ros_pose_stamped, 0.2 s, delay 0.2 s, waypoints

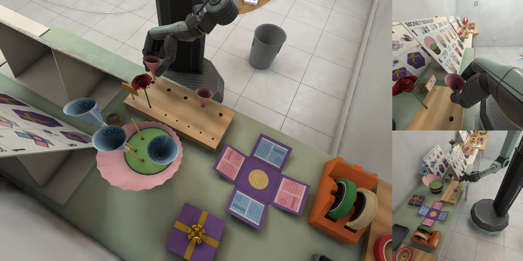R 479 -1 851, 57 -30 -77, -47 -88 -1, 7, tips 20 36 148, 22 73 150, 8 53 78, -13 50 70. Camera 944 165 1369, -46 -2 -89, -11 99 4
pose: {position: {x: 0.4791, y: -0.0014, z: 0.8511}, orientation: {x: 0.912, y: -0.230, z: 0.331, w: 0.081}}
gripper: {position: 0.0073}
thumb: {thumb_x: 0.0198, thumb_y: 0.0364, thumb_z: 0.1480}
index: {index_x: 0.0216, index_y: 0.0728, index_z: 0.1497}
middle: {middle_x: 0.0084, middle_y: 0.0528, middle_z: 0.0782}
ring: {ring_x: -0.0134, ring_y: 0.0502, ring_z: 0.0697}

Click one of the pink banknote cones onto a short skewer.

pose: {position: {x: 0.4680, y: 0.0073, z: 0.8911}, orientation: {x: 0.911, y: -0.227, z: 0.332, w: 0.086}}
gripper: {position: 0.0000}
thumb: {thumb_x: 0.0206, thumb_y: 0.0421, thumb_z: 0.1467}
index: {index_x: 0.0222, index_y: 0.0675, index_z: 0.1483}
middle: {middle_x: 0.0084, middle_y: 0.0538, middle_z: 0.0762}
ring: {ring_x: -0.0133, ring_y: 0.0507, ring_z: 0.0683}
